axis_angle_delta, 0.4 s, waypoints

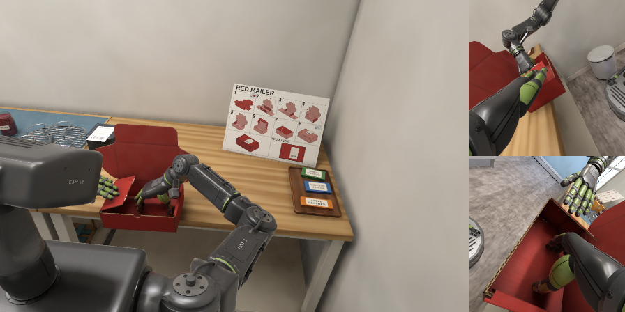R 496 -9 837, 1 2 -100, -4 100 2, 81, tips 16 -3 124, 21 94 126, 4 93 125, -13 95 122, -27 95 107. L 453 196 883, 0 -20 -98, -7 98 -20, 29, tips 56 -104 74, 27 -144 96, 4 -152 104, -17 -145 98, -40 -123 85. Base. Camera -213 -273 1587, 82 1 -57, 7 -100 7

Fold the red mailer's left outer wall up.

right position: -0.1 -0.3 -1.4; rotation: 0.85 0.52 0.10 1.3; gripper: 7.8; thumb: -0.1 0.3 0.0; index: 0.0 0.0 0.0; middle: 0.0 0.0 0.0; ring: 0.0 0.0 0.0; little: -0.1 0.1 -0.1
left position: 0.1 -1.2 -2.2; rotation: 0.45 0.10 0.89 0.5; gripper: 3.0; index: 0.0 0.0 0.0; middle: 0.0 -0.4 -0.6; ring: 0.0 0.0 0.0; little: 0.1 -0.1 -0.1
base: 0.0 0.0 0.0
